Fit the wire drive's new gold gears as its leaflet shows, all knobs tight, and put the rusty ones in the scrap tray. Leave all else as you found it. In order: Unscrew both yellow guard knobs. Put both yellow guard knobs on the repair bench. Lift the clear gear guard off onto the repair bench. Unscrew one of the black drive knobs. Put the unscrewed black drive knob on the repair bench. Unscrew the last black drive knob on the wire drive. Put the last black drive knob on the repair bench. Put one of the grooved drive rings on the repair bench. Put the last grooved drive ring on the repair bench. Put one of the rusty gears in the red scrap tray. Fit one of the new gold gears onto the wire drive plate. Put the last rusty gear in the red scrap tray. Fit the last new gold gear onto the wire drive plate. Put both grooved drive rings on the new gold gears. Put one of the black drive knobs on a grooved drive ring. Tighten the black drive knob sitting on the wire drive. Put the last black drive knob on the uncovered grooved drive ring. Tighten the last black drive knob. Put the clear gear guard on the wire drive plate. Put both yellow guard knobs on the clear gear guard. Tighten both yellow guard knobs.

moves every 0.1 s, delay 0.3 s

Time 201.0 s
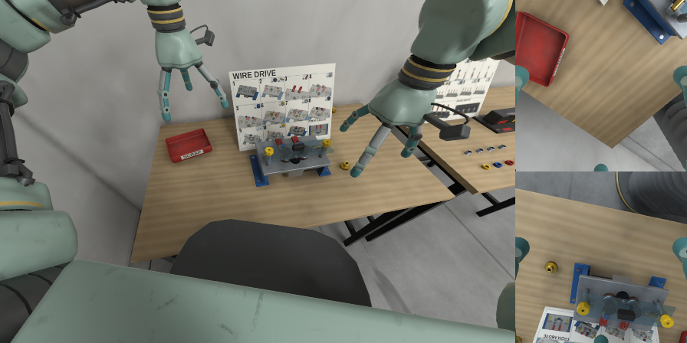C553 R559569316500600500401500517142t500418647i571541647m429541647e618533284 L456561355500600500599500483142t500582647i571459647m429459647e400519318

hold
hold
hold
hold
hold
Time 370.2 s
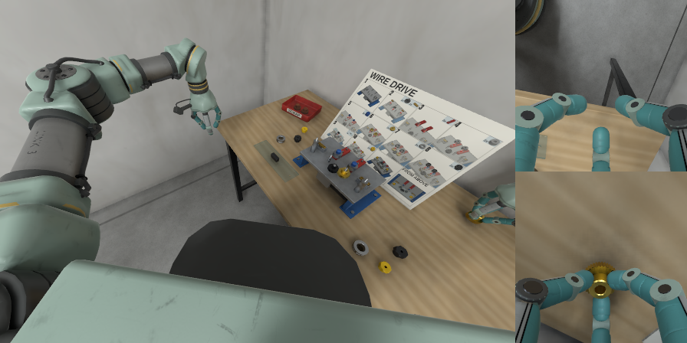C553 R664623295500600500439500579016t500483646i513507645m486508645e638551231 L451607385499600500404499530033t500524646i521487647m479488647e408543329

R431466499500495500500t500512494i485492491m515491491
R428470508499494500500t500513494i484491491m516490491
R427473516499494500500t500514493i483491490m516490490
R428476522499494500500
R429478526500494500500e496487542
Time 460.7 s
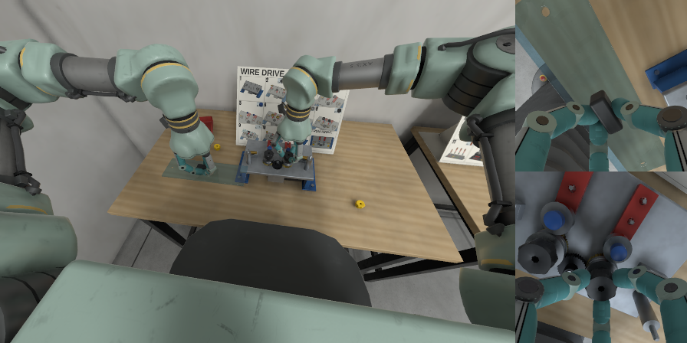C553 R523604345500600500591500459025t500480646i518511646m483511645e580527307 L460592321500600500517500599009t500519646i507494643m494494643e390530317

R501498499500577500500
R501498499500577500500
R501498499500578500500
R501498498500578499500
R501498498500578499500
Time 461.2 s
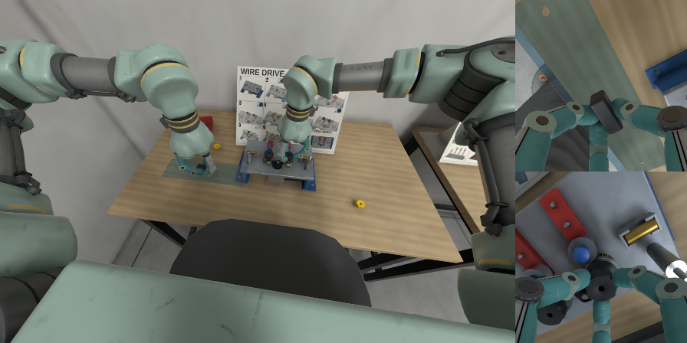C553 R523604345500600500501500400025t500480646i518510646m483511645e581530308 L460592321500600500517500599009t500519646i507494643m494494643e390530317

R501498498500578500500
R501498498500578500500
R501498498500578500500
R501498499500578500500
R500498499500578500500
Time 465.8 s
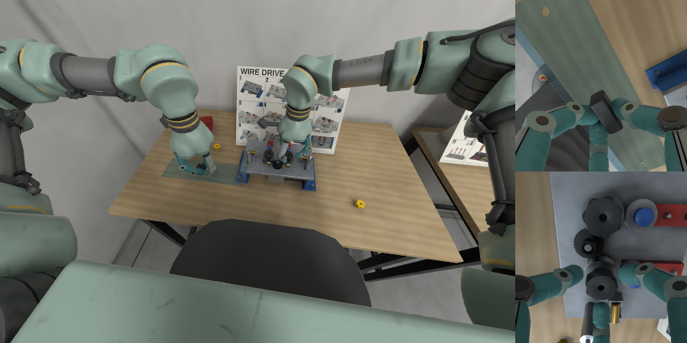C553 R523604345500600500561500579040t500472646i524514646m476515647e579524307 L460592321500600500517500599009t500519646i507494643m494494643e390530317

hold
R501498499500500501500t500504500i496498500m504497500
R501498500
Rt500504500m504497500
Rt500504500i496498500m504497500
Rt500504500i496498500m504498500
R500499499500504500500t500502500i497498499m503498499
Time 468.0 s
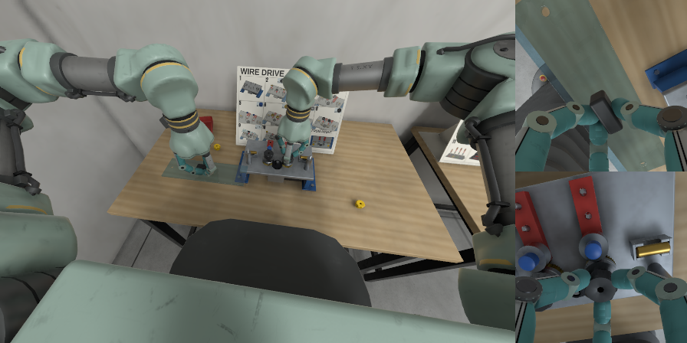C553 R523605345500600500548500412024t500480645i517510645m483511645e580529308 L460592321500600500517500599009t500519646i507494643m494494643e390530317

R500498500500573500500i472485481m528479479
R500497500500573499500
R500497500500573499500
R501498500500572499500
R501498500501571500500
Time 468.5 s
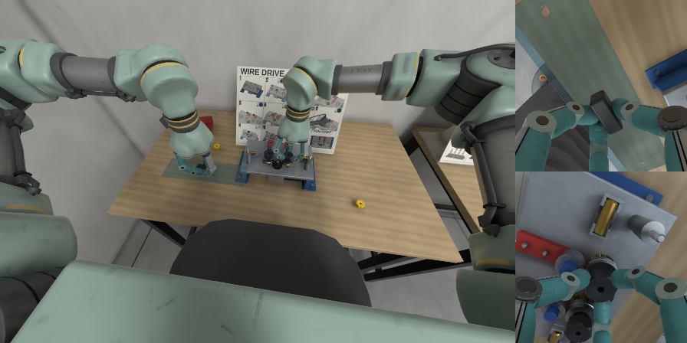C553 R522605345500600500453500412024t500480645i517509645m483512645e581533308 L460592321500600500517500599009t500519646i507494643m494494643e390530317

R501498500501566500500i470488481m525478480
R501497499501561500500
R501497499500556500500i469489480m524476480
R501497499500554500500
R501498499500553500500
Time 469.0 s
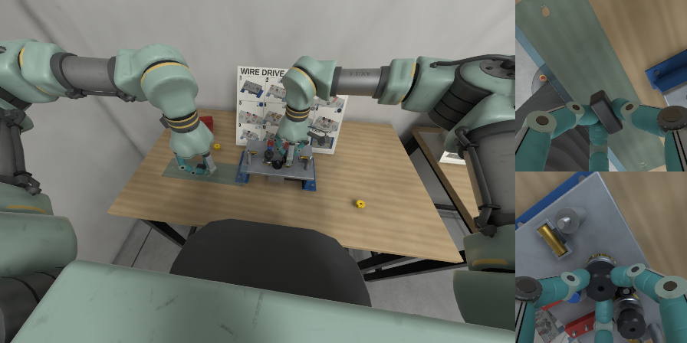C553 R522605345500600500400500493024t500479645i519508645m485512645e582536309 L460592321500600500517500599009t500519646i507494643m494494643e390530317

R501497499500550500500i468491480m523475480
R501497498500537500500
R501497498500522500500i464496480m520473480
R500497497
Rt501522488i462500480m517470480
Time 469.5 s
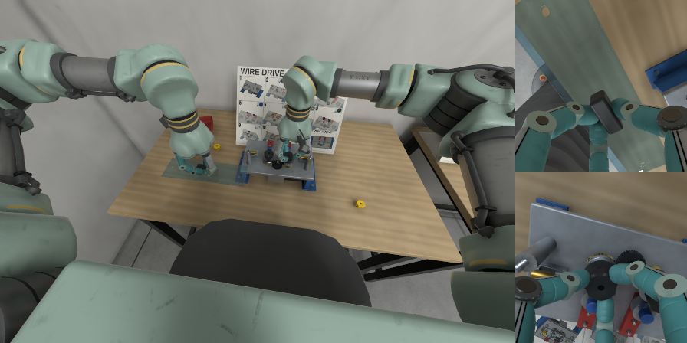C553 R523605345500600499415500553024t500479645i522504645m487513645e583540308 L460592321500600500517500599009t500519646i507494643m494494643e390530316

hold
Rt501522488i461501479m517469479
Rt500512495i478497491m513486491
Rt500499500i500499500m501500500
Rt500498500i501500500m499501500
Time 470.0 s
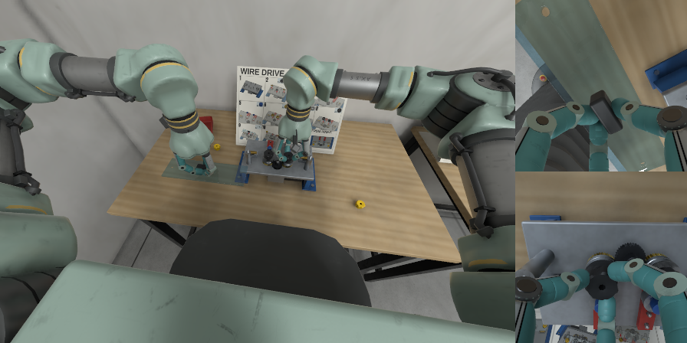C553 R523605345500600499422500563025t500480645i522503645m488514645e583540308 L460592321500600500517500599009t500519646i507494643m494494643e390530316

Rt500497500i502502500m497500500
R500494498t500497500i502503500m497500500
R500487498t500497500i503503500m497500500
R501480493500493500500m498500499 L504498501
R502477483500480500500t500499500i501503500m495501500e505480495 L510498503
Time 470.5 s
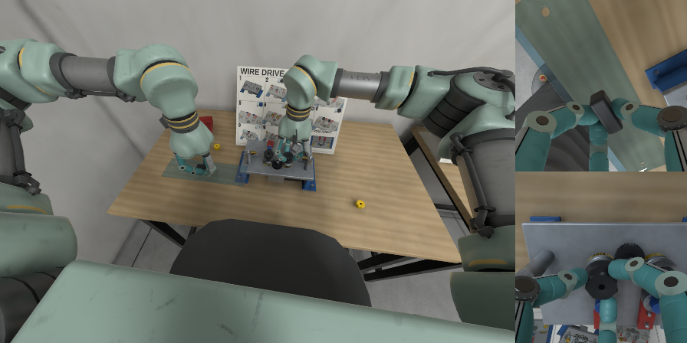C553 R523604345500600499423500564031t500476645i524503645m486517645e583540309 L460592321500600500517500599009t500519646i507494643m494494643e390530317

R509481471500464500500t500499501i500505501m493500501e515478490 L522497507
R520489460500450500500t500498501i499507501m493499501e527483485 L536496512
R532500455500441500500i499506501m495498501e539489479 L550495518
R542509456500436500500m497499501 L559495522
R549515461499434500500t500499500i500502500 L564495524
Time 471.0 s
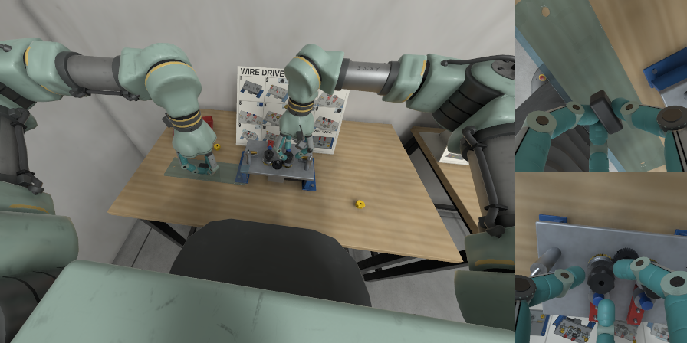C553 R524598338500600500408500538038t500473646i526510646m479516646e587533306 L465592323500600500517500599009t500519646i507494643m494494643e395530320

R553519467499434500500t500499500i500502500m498500500 L565496524
R554521472499433500500 L565496524
R555524476500433500500m499499500 L564497524
R556525479500433500500 L562499523
R556526482500433500500 L559501522501499500500
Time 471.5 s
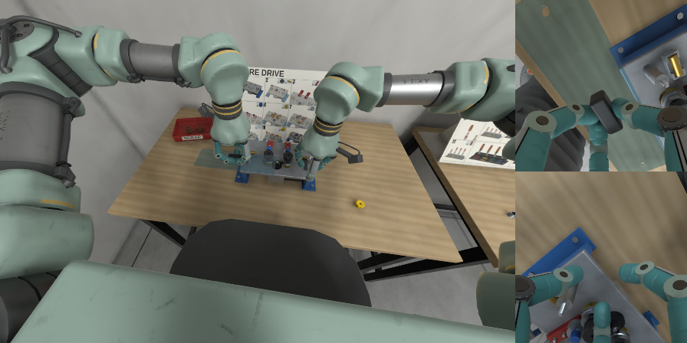C553 R541603323500600500412500453042t500471646i525514646m475515646e604532294 L488591332499600499517501599009t500519646i507494643m494494643e419528329

R557526484500433500500 L550504518
R556526485500433500500e532504462 L537506514
R555526486500435499500 L522506508
R552525487500437499500
R544522489501446499500
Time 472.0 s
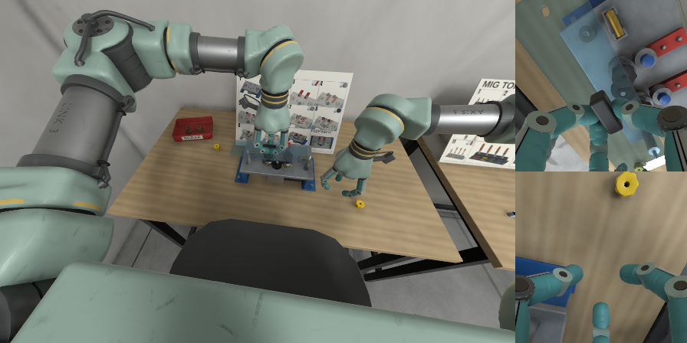C553 R563614316500600500482500402042t500471646i525515646m475514647e619535278 L510592340499600499516501599009t500519646i507494643m494494643e441529332

R534516491500458500500 L499499500501500499500
R522510494500472500500
R511505496 L499498499
L499498499
hold
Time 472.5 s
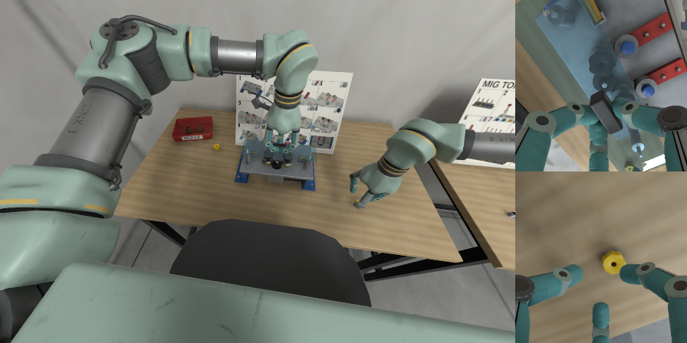C553 R579622312500600500546500411042t500471646i525515646m475514647e627536266 L513593341499600500516500599009t500519646i507494643m494494643e443530332

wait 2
R499498499
hold
R498497500 L498498499
R497497500 L497498499
hold
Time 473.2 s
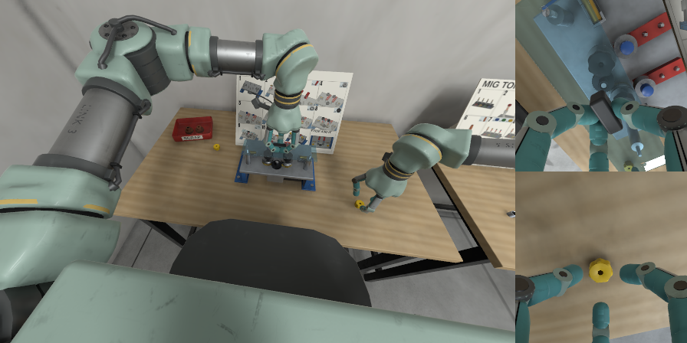C553 R581623311500600500554500416042t500471646i525515646m475514647e628537265 L513593341500600500516500599009t500519646i507494643m494494643e443529332

R498498499
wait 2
R500503499 L500500498501500500500
R501507499 L500501498
R501513500e501515503 L500503498
R500517499 L500504498
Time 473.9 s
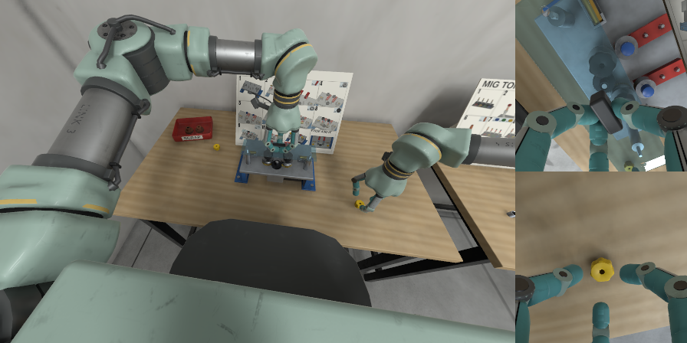C553 R581623311500600500554500416042t500471646i525515646m475514647e627537266 L513593341500600500516500599009t500519646i507494643m494494643e443529332

R499517499 L499505498
R499515499 L499506498
R499509500 L498505499
L498503499501500500500
hold
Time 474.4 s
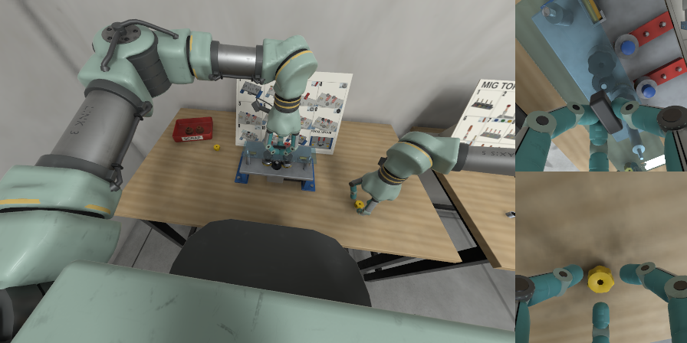C553 R581630311500600500554500416042t500471646i525515646m475514647e628542267 L513596341500600501516499599009t500519646i507494643m494494643e443531333

L499500499
hold
hold
L499502499
L499505499
L499508499
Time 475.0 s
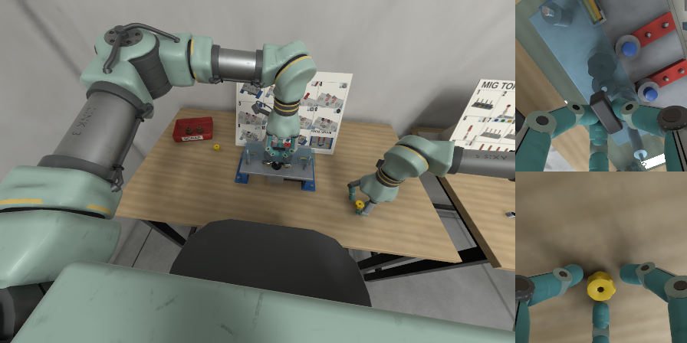C553 R581631311500600500554500416042t500471646i525515646m475514647e628543267 L513597341500600502516498599009t500519646i507494643m494494643e443532333

L499508499
hold
hold
hold
Rt500508500i493496500m507496500 L499501499t500483492i496510496m503510496
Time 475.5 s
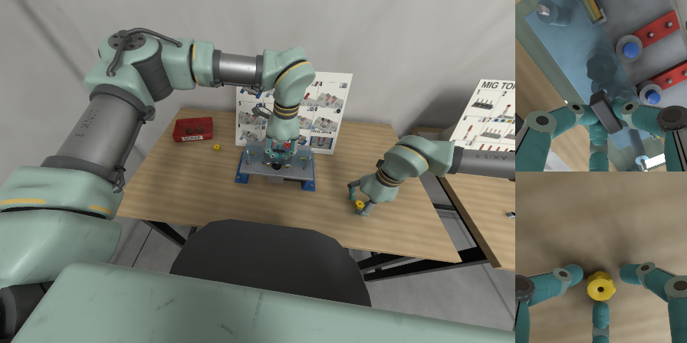C553 R581631311500600500554500416042t500471646i525515646m475514647e628543267 L513600341500600502516498599009t500519646i507494643m494494643e444533333

Rt500511500i490494500m510494500 Lt500499500i499500500m501500500
Rt500508500i492496500m508496500 Lt500502500i501499500m499499500
Rt500506498i492495497m509495497 Lt500503500i503499500m497499500
Rt500513494i483490490m518490490 L498498499t500503500i504499500m496499500
Rt500521489i474484482m527485482 L498493499t500507500i512495501m488495501
Rt500522488i473484482m527485482 L498484499t500509500i515494502m484494502
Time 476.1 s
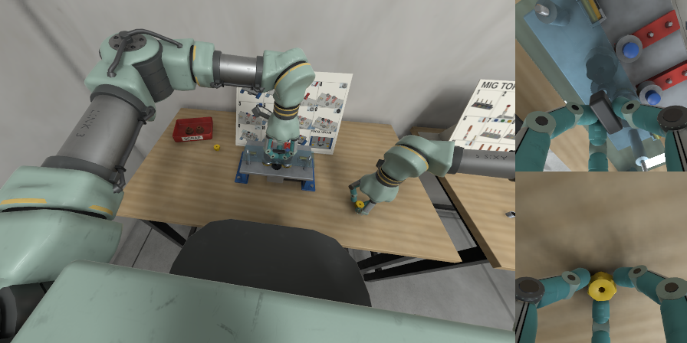C553 R581631311500600500554500416025t500480647i518511647m482510647e628543267 L513600341500600502516498599012t500521646i507492644m493492644e444534333

Rm525486483 L498477499500499500500t500506500i512495502m487495502
L492473503500496500500t500500501i507498502m492498502
L483474509500492500500
L468482519500486500500t500498500
R499497499 L456492528499482499500
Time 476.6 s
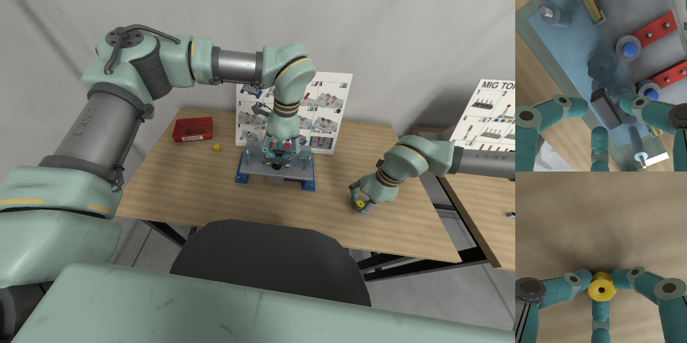C553 R581631311500600500554500416020t500482645i516510645m485509645e628543267 L513596341500600502516498599038t500530646i522487645m478486645e443530332

R499494499t500515492i480487488m519489489 L447504534499479499500
R498488500500497500500t500514493i482488489m517490490 L443512536499478499500
R494481502500484500500 L443518536500477500500
R490475505500468500500 L443521536500477500500
R483470509500450500500 L444524535500477500500
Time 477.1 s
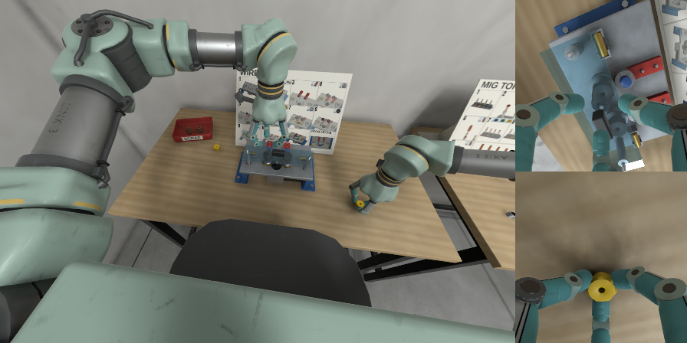C553 R581631311500600500554500416021t500482645i517510645m484509645e628543267 L500591350500600501496499600038t500528646i523487646m476486646e430529332

R478467512501438500500 L444527535500477500500
R473465515501431500500t500517491i479487487m520489488 L445530534500477500500
R472465516500428500500t500519490i477485485m522487486e477469523 L446532534500477500500
R471466517500427500500t500521488i474484482m525486483e473467524 L447534533500477500500
R471466517500427500500 L450537531500477500500
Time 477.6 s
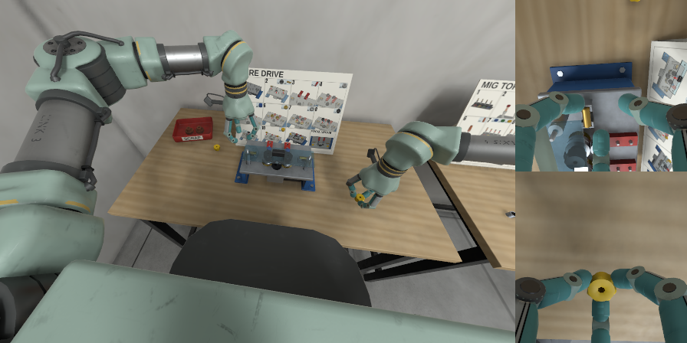C553 R577621314500600500589501454021t500481646i517510645m484509645e624534271 L479600365500600500465500594038t500528646i523487646m476487646e416537331

R471466517500427500500 L454539528500478500500
R470466517500427500500 L461540524501480500500
R470467517500426500500 L472535517501484500500
R470468517500427500500 L483527510501488500500
R471468517500429500500 L492516504
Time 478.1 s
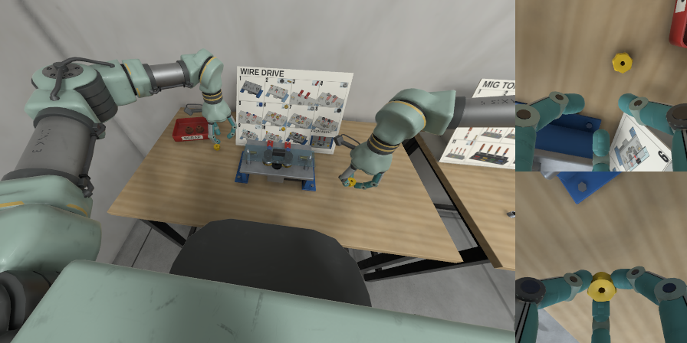C553 R565606322500600500582500557020t500482645i517510645m485509645e615521279 L459616380500600499436501577038t500528646i523487646m476487646e410546329

R473470515500433500500
R478475513500445501500
R484482509500459501500
R491489505500476501500
hold
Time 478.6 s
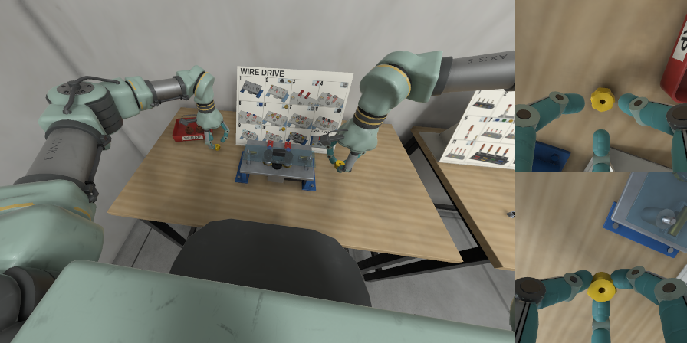C553 R555595329500600500511500599020t500482645i517510645m485509645e605513285 L454623383500600500428500570038t500528646i523487646m476487646e409551329

Ri475483482
hold
hold
hold
hold
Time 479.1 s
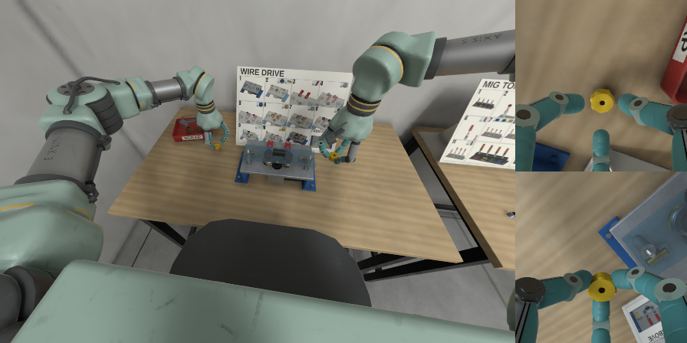C553 R552592331499600499483500598020t500482645i517510645m485509645e603512286 L454624383500600500428500570038t500528646i523487646m476487646e409551329

L501498499
R501500498500499499500
hold
L501499498
R500499499501500500500
R500499499
hold
L500499499
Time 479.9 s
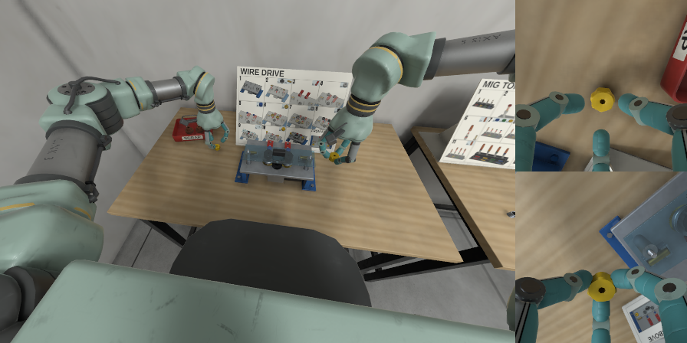C553 R552592331500600499482501598020t500482645i517510645m485509645e603512287 L455623383500600500428500570038t500528646i523487646m476487646e409551329

L499502500500500501500
L499506500
L499512500
Rt501521489i475482482m524485484 L500516500
L500516499
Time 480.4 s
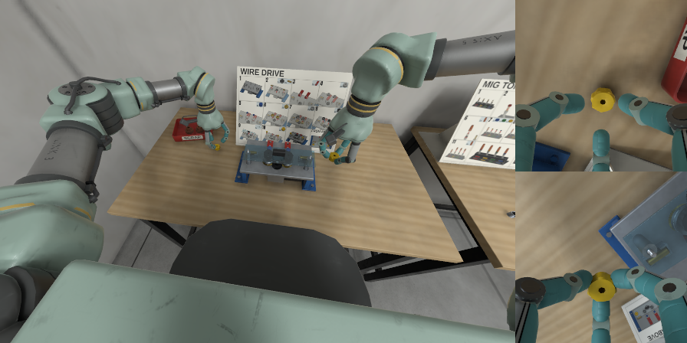C553 R552592331500600500482500598020t500482645i517510645m485509645e603512286 L455624383500600500428500570038t500528646i523487646m476487646e410552329

L500514499
hold
hold
L500500499
hold
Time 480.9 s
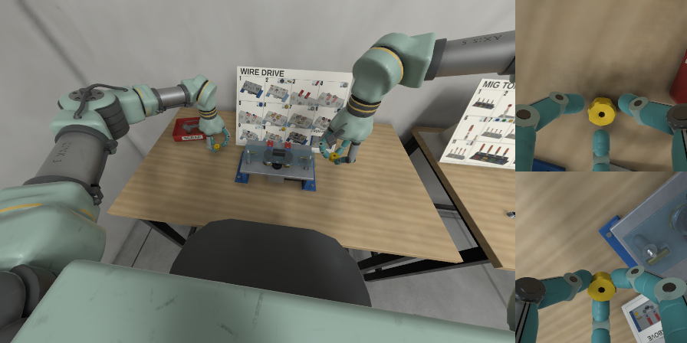C553 R552592331500600500482500598020t500482645i517509645m485509645e603512286 L454630383500600500428500570038t500528646i523487646m476487646e411555329

hold
R493497502500501500500 Lt500492500i494504500m506504500
R485496506500503500500 L500499498t500498499i498501499m502501499
R471496513500506500500 Lt500491497i488507495m512507495
R461497518500508500500 Lt500496500i496502500m504502500
R462502517500508500500 Lt500498501i499501501m501501501
R471506513500506500500 Lt500499500i498501500m501501500
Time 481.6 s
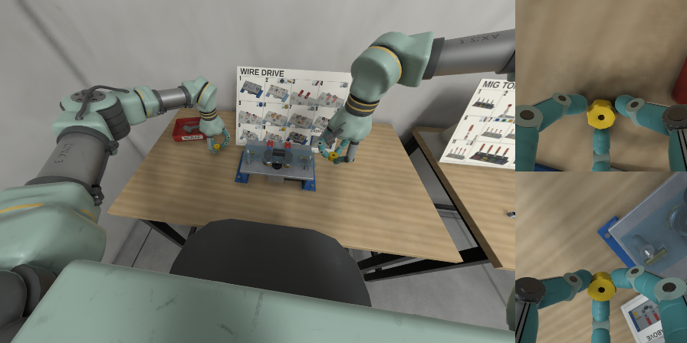C553 R550592332500600500484500599020t500482645i517509645m485508645e600512289 L454631383500600500428500570031t500523646i520489646m480489646e411556330

R484507506e482504513 Lt500490495i486509492m513508492
Lt500482490i476514484m523513484
Lt500481489i476514483m524513484
Rt501521488m523485484 L501497499t500482490i477514484m522512486
L500493499
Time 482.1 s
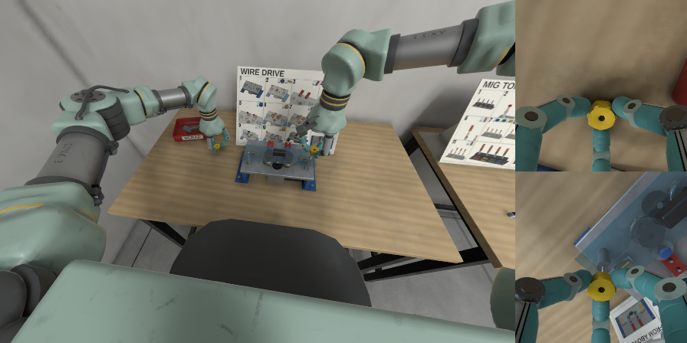C553 R538594338500600499492501600020t500482645i517509645m485508645e591513296 L454631383500600500428500570021t500520645i516491645m484492644e411556329

L501487498500499500500m522511487
L503474496500493500500
L507461492500486500500
L514450483500479500500
L520446473500474500500
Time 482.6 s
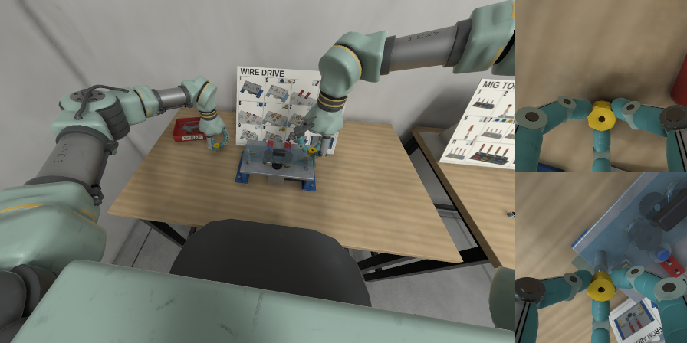C553 R538594338500600500492500600020t500482645i517509645m485508645e591512296 L454629383500600500428500569021t500519644i515490644m485492643e410554329

L527447462500472500500
L531451456500470500500
Rt501522488m522485485 L534456451500470500500
L536461449500470500500
L539465448499470500500
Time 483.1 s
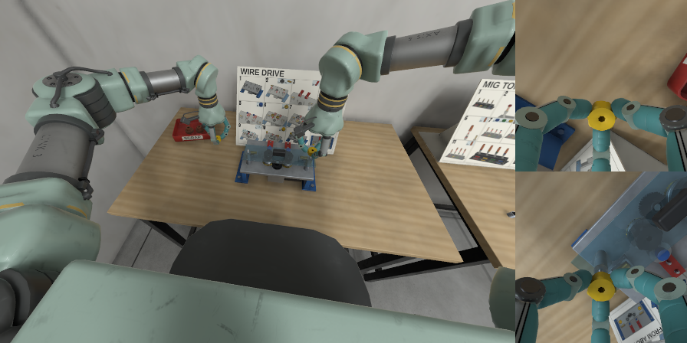C553 R538594338500600500492500600020t500482645i517509645m485508645e591512296 L462609373500600500409500542021t500519644i515490644m485492644e407544328

L544469450499470499500i478516484
L548475456499470499500
L550481464500473499500
L543489475500478500500
L533496484500484500500
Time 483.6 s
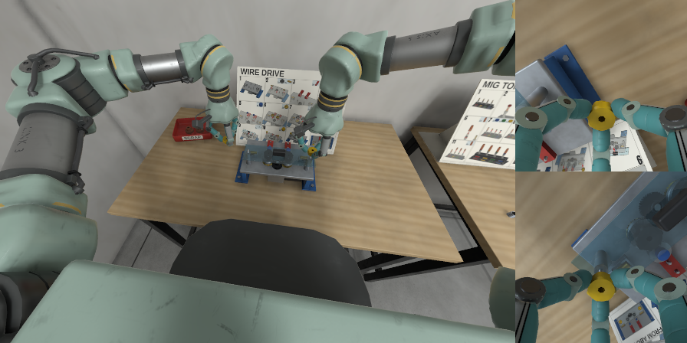C553 R538594338500600500492500600020t500482645i517509645m485508645e591513296 L475597355500600500400500506021t500520644i516491644m485492644e411539329

L519500492
hold
R499498499
hold
Rt501522487i474483482
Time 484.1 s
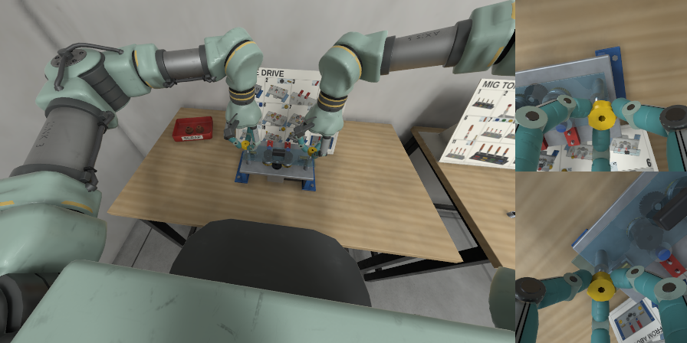C553 R538594338500600500492500600020t500482645i517509645m485508645e590513296 L489594346500600500402500481021t500520645i516491644m485492644e420539332

Rt501522487
R500500499t501522487m522486485 L500500499
R501502499t501522488 L500501500499500500500
R501505499t501521488 L500504500
R501508499t501521488 L500507500
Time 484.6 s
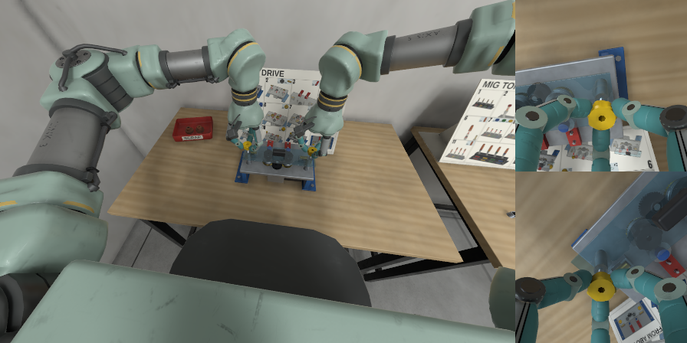C553 R538593338500600500492500600020t500482645i517509645m484508645e590512296 L489594347500600500402500481021t500520645i516491644m485492644e420539332

R500509499t501522488 L500508499
R500508499t501522488 L500507499
R500506499 L500505499
Rt501522488m522486486
Rt501521488
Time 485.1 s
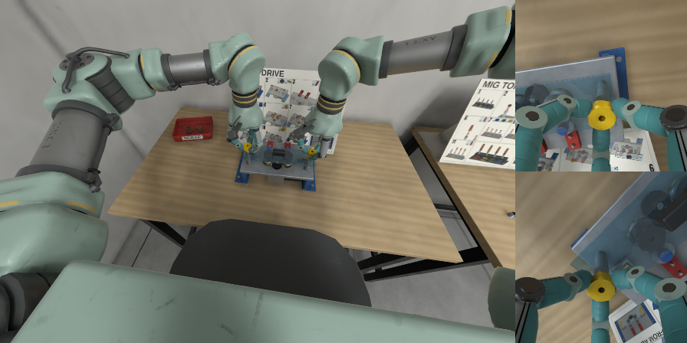C553 R538596339500600500492500600020t500482645i517509645m485508645e591514297 L489596347500600499402500481021t500520645i516491644m485492644e421541332

Rt501521488i474482482
Rt501521488
Rt501522488
R500499499500504500500t501522488 L500499498500503500500
R500500499500524500500t501522488 L500499498500523500500
R500500499500546500500t501522488 L500499498500546500500
R500500499500565500500t501522488 L500499498500565500500
